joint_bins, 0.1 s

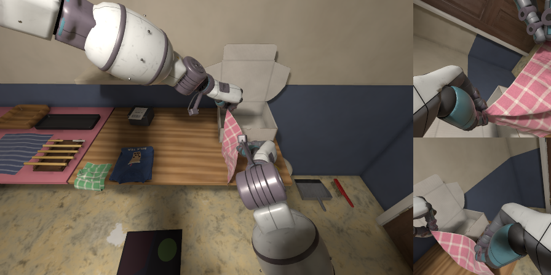R joints 21 13 -23 139 -23 -90 103, 598 -123 1048, 71 40 -58, 44 -89 -7, 0, tips 21 51 154, 30 63 155, 6 59 154. L joints 132 20 -136 97 2 -2 73, 788 -87 1086, 55 -11 -83, -2 99 -14, 0, tips 19 -49 154, 30 -63 155, 6 -61 155. Torso joints 523. Base. Head 0 43. Camera 165 0 1503, 73 0 -68, 0 -100 0

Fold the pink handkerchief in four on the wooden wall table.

133 125 124 127 119 115 125 1 128 128 128 128 128 128 128 128 128 130 118 124 126 133 120 132 0 128 128 128 128 128 128 128 128 128 128 128 128 128 128 128
